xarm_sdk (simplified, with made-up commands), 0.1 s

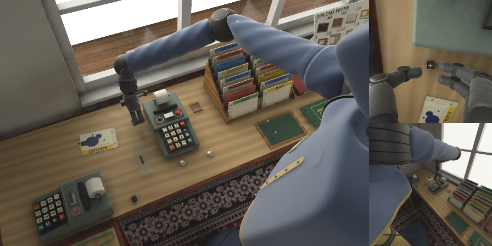R 872 -134 35, 0 0 -100, -91 42 0, 35, tips 0 -29 158, 15 28 161, -15 28 160. Base. Camera 177 454 1357, 30 -45 -84, -80 -60 3
arm.set_servo_cartesian([871.9, -134.1, 35.4, 179.9, -0.2, -115.1])
arm.set_gripper_position(193)
arm.move_thumb(0.0, -29.3, 158.3)
arm.move_index(15.2, 27.8, 160.5)
arm.move_middle(-15.2, 27.7, 159.8)
base.move(0.0, 0.0, 0.0)

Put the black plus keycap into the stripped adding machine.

arm.set_servo_cartesian([871.4, -132.5, 21.5, 179.9, -0.2, -115.1])
arm.set_gripper_position(130)
arm.move_thumb(0.0, -23.3, 158.3)
arm.move_index(15.2, 21.8, 159.5)
arm.move_middle(-15.2, 22.6, 159.8)
